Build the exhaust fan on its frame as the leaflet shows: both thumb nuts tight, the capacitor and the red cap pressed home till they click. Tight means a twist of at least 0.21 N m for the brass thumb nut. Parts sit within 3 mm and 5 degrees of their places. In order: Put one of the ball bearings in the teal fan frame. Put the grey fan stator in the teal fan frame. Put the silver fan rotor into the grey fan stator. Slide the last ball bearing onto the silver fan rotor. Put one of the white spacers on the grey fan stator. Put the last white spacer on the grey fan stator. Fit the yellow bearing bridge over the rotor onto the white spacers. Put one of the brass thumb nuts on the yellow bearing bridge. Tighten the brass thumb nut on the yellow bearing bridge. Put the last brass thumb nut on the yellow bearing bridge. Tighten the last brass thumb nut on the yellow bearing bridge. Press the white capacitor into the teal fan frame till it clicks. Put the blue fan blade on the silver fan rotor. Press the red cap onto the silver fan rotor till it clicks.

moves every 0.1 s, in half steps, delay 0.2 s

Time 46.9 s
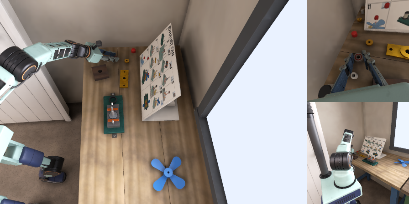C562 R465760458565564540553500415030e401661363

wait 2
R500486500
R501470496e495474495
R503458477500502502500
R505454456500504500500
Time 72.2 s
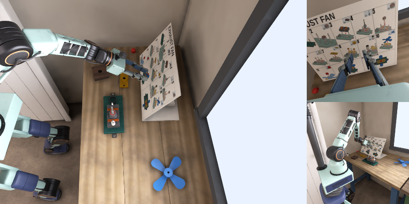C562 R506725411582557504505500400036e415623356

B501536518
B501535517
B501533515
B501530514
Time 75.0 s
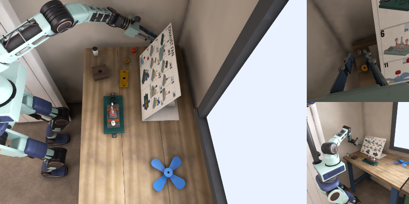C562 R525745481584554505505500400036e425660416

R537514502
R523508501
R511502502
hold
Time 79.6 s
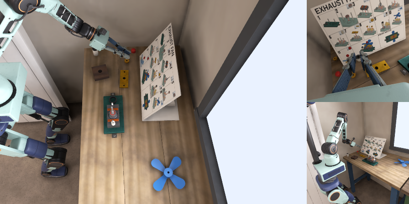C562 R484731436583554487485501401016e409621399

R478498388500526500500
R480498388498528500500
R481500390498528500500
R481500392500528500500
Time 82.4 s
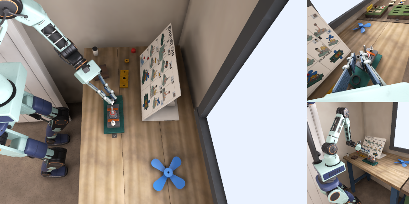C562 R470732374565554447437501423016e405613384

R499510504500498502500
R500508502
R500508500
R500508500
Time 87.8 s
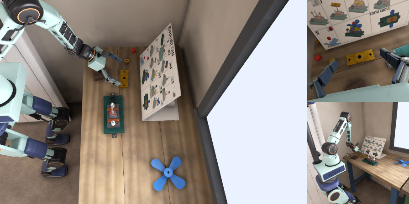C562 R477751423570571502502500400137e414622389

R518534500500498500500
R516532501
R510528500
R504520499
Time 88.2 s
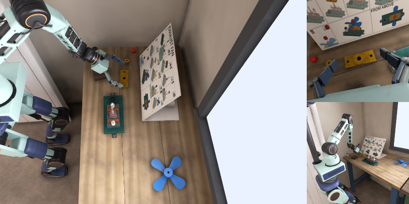C562 R481757423570571502503500400137e419627389

R502516500
hold
R500502500
hold
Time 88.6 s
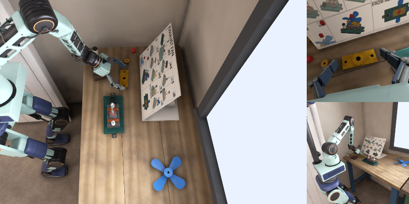C562 R483762423570571502503500400137e423632389

hold
R500500500500500500463
hold
hold
hold
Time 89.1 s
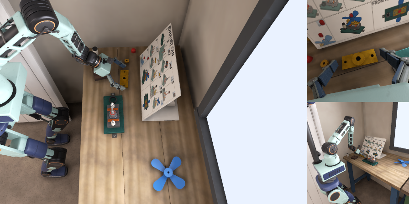C562 R483762423570571502503500400136e423632389

hold
hold
hold
hold
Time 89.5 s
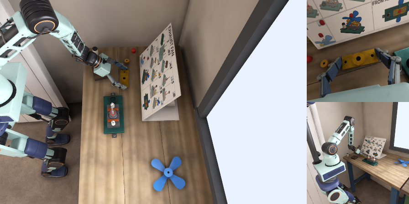C562 R483762423570571502503500400115e423632389

R500486500
R499468496
R497452476500500502500
R496444452501498506500
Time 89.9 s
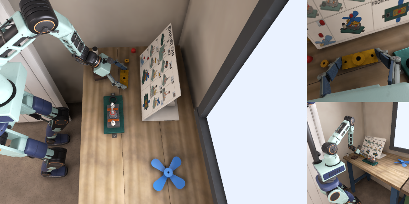C562 R483762423570571502503500400114e422631389

R496440431500498508500
R495438419498498509500
R495436417500496508500
R498432415499496506500
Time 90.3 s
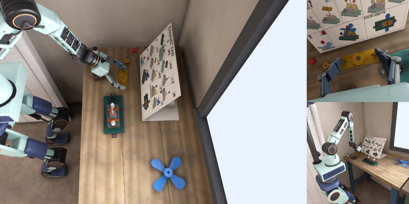C562 R482750414568574503504501400114e413619381

R502430420499498504500
R502428422498498502500
R501434418500498498500
R498442415499496496500
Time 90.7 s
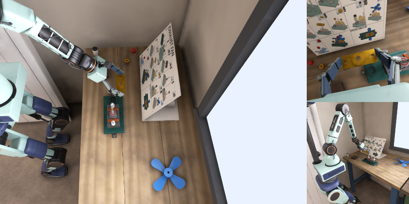C562 R481735395564577505507501400114e397606369

R493460420501496496500
R489476427501498494500
R488488433500498492500
R487494439500498492500
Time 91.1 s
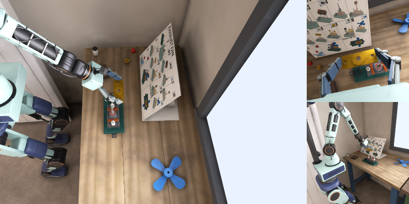C562 R480722378565576507510501400114e383600360

R487498448501498494500
R492500461501500496500e488508451
R495502477
R498502490500500498500
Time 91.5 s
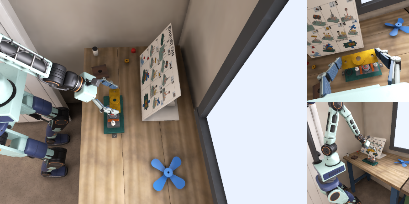C562 R477721365569572508512500401114e377600348

R500500498
hold
hold
hold
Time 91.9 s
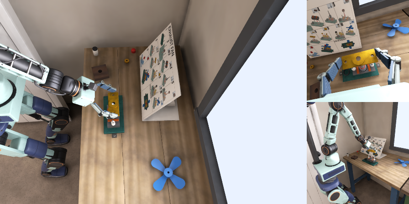C562 R476721361570571508512500401114e376601344

R496504499
R494508499500500502500
R494510499e501506485
R494508499e501506484
R492508500e501504487
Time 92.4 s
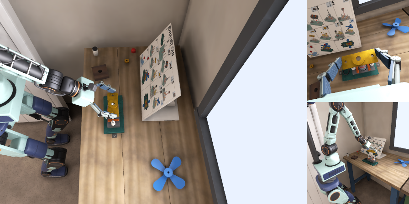C562 R475722361569571508512500401114e376601343

R492508500e504504489
R496508499e504504489
R498508498e506506489
R498508500e506506491
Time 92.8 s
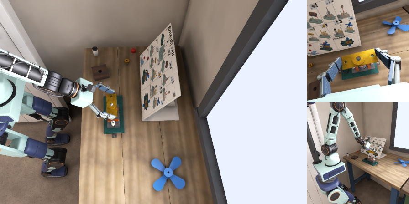C562 R473724361569572508512500401114e377602340

R498508500
R498508500
R500508500
R500508500
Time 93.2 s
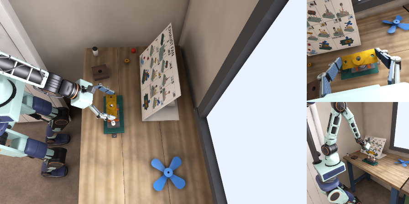C562 R473726361569572508512500401114e378603338

R500510500
R500510500
R500510500
R500512500
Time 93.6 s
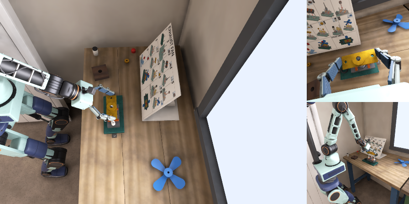C562 R473728361569572508512500401114e380604336

R500512500
R500510500
R498510500
R498510500
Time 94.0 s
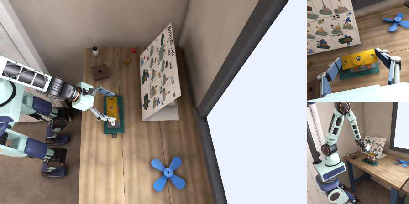C562 R473731361569572508512500401114e383606335

R500510500
R500510500
R500510500
R500512500
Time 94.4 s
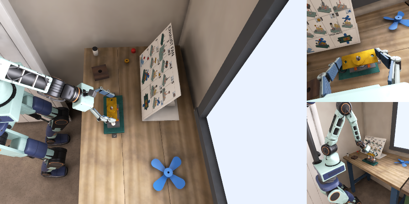C562 R473733361569572508512500401114e385608333

R500512500
R500510500
R500508500
R500508500
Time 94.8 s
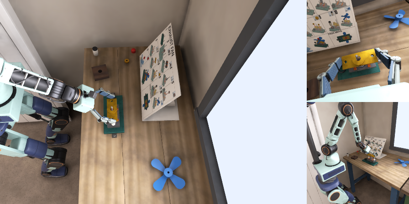C562 R473736361569572508512500401114e387610331

R500508500
R500508500
R500508500
R500508500
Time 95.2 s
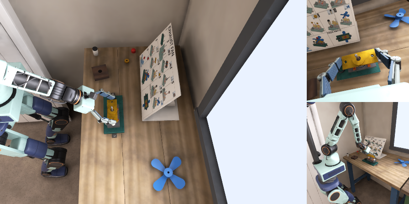C562 R473738361569572508512500401114e389611330

R500508500
R500510500
R498510500
R500510500
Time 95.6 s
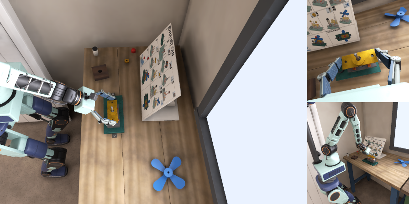C562 R473740361569572508512500401114e391613328

R500510500
R500510500
R498510500
R500510500
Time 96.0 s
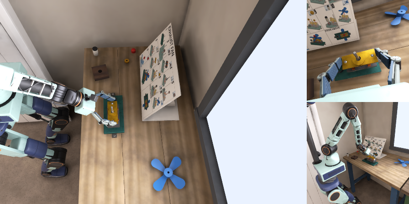C562 R473742361569572508512500401114e393615327

R500508500
hold
R498502500500500502500
hold
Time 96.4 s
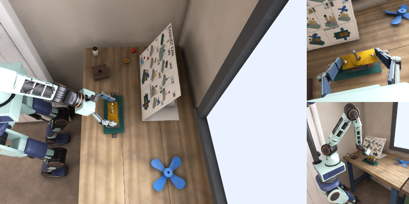C562 R473744361570571508512500401115e395617326

hold
R500504500500500502510
hold
hold
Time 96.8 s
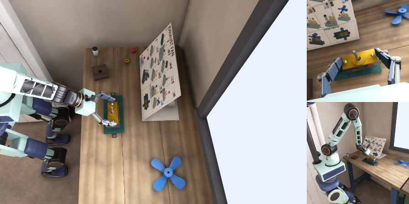C562 R473744361569572508512500401115e395616326

hold
R500498500
hold
hold
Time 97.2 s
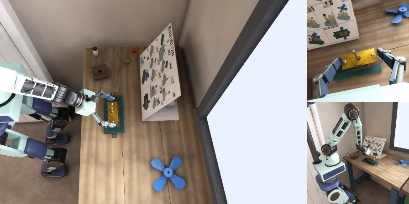C562 R473744361569572508512500401125e395616326

R500486500
R500466500
R498444498
R498428502
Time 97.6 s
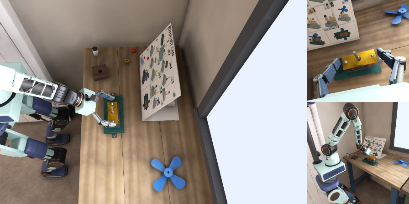C562 R473742361569572508512501401125e394615327

R501420514500500498500
R503424532501500496460
R507450562501500496460
R508476586501500496460
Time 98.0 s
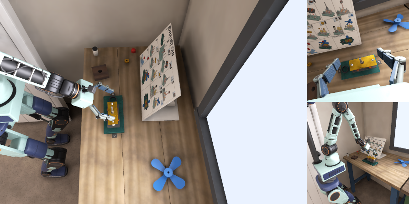C562 R473726363569571508512500401125e381604337

R511492600501500494460
R509498602500500492460
R510504606500500492460
R514508603501500494466
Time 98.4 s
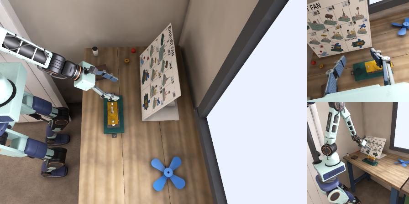C562 R476720386573568509511501401073e382601353

R514512603501500496500
R512516604501500496500
R514520603501500494500
R515524601501502494500
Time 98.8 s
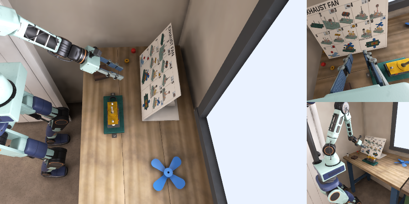C562 R478722406575565508511500401039e393604358

R515526599501502496500
R515528601501502496500
R515528599
R515528599501502496500
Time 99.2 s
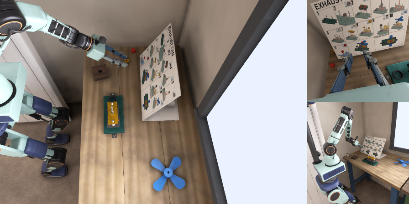C562 R482728428578562507509500400039e409614369

R515528601
R515530599501500496500
R517528599501500496500
R519528598501502496500
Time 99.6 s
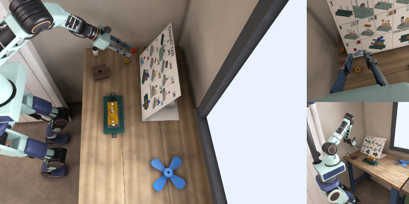C562 R486734450579560506507500400039e420627384

R525528589501502496500
R532528575503500495500
R544526554
R552524534
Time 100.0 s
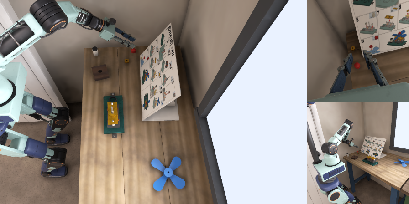C562 R491741471581558504505499400039e425641401

R555522519
R551518510
R540512504
R527506501
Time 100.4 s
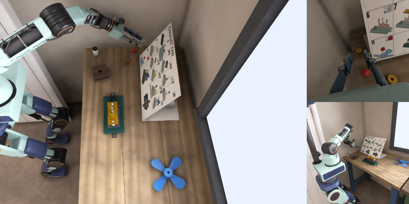C562 R502747478582557504505500400039e427652407

R514502499
R504500499
hold
hold
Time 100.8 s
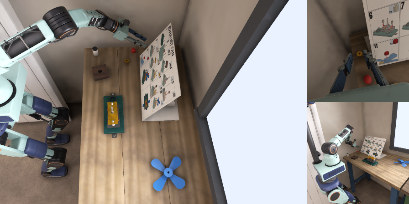C562 R507748478582557505506501400039e429656407

R513508501500502500500
R525518503
R535530503500502500500
R541532502500504498500
R535534503
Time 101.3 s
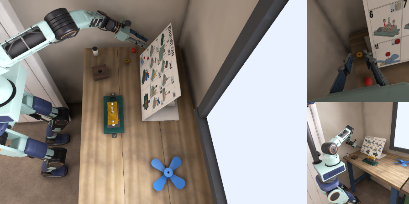C562 R509750478582557504505501400039e429658408

R525532503
R514526499
R506522501
R500512502
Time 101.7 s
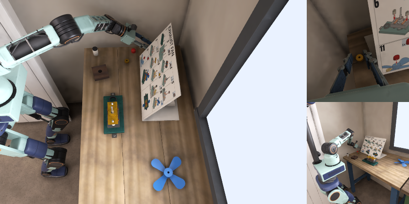C562 R517757479582557502503500400039e430667411

hold
hold
hold
R500500500500500500473
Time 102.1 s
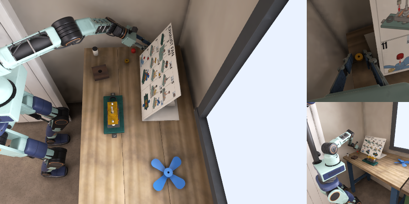C562 R517760479582557503503500400039e430670411

hold
hold
hold
hold
hold
